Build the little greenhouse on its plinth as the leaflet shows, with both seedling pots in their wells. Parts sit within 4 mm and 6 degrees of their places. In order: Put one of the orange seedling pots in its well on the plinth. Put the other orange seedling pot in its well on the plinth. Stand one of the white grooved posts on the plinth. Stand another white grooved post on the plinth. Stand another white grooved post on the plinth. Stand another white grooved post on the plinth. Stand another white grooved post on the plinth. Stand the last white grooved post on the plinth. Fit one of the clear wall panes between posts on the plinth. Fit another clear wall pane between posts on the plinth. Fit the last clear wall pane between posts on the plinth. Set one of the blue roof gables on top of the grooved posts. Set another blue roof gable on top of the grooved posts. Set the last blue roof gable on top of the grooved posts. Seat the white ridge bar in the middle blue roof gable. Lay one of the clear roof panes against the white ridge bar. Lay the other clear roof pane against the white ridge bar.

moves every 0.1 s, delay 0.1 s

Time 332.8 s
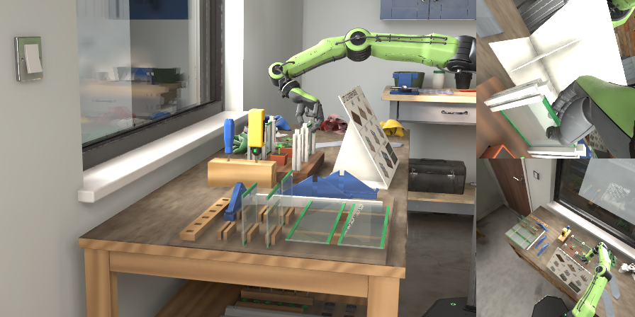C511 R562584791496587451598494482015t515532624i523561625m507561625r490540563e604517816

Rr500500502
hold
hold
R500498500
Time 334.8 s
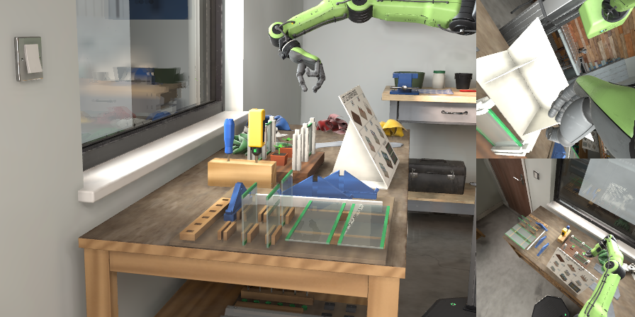C511 R562548791497587450598494482016t515532624i523562625m507562625r490540566e604482816

R501479499e500478501
R501483500e500479501
R501489500e500485501
R501495500
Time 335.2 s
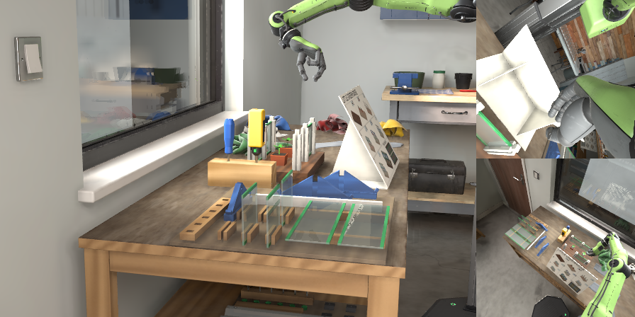C511 R562541791496587451598494482016t515532624i523562625m507562625r490540566e604473816

hold
hold
hold
hold
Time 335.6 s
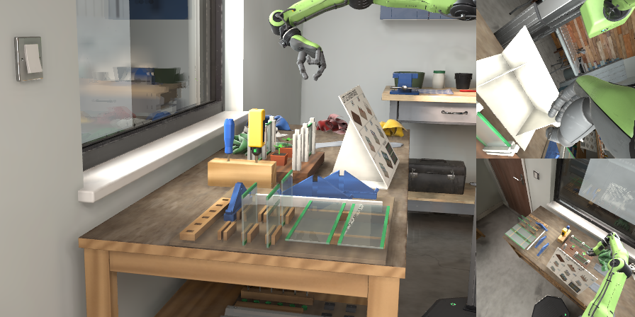C511 R562541791497587451598494482016t515532624i523562625m507562625r490540566e604473816

hold
B500500506
B500500519
B500500535
R500499497 B500500548
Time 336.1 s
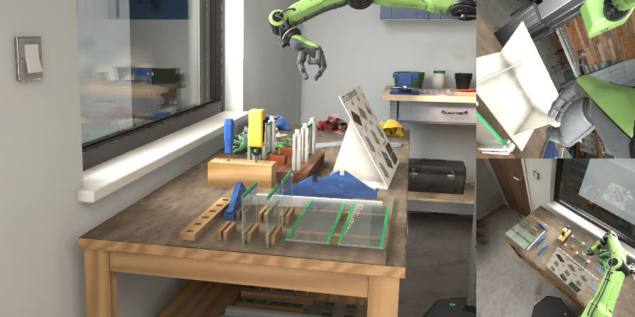C511 R562541783499587450599494487016t515532624i523562625m507562625r490540566e603473810

B500500558
R501500497 B500500566
B500500572
B500500574
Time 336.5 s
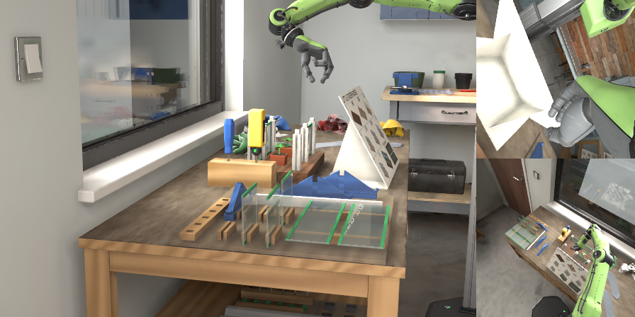C511 R566541750508587451600494506016t515532624i523562625m507562625r490540566e601473785

B500500573
B500500569
B500500562
R500499501 B500500552
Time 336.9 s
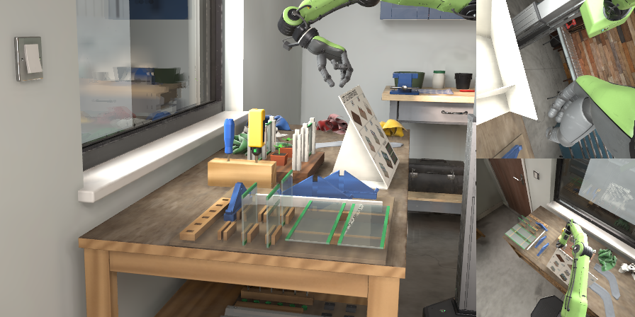C511 R577541716518587454596494527016t515532624i523562625m507562625r490540566e604473758

B500500540
B500500526
R499500502 B500500511
R499500503 B503500501
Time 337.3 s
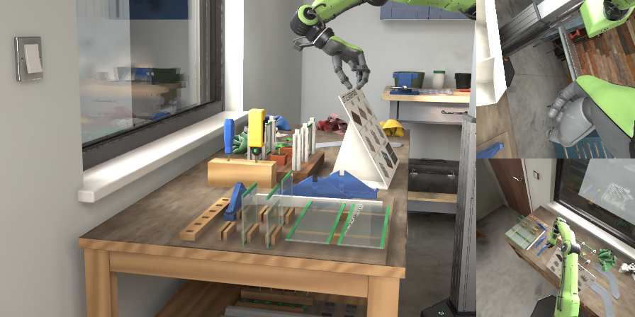C511 R583541703522587456593494535016t515532624i523562625m507562625r490540566e606473747

B508500497
B514500495
B520500493
B527500491
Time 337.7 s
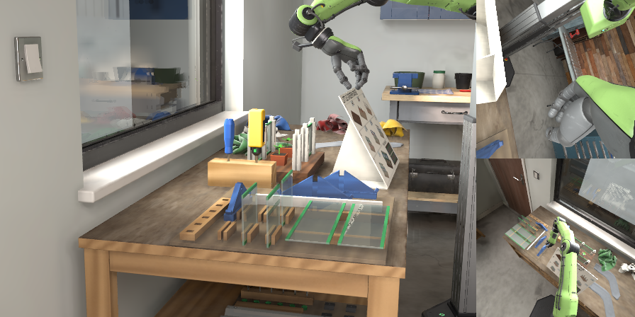C511 R582541700522587455594494534016t515532624i523562625m507562625r490540566e606473743

B533500489
B538500487
R500500499 B543499486
B548499484
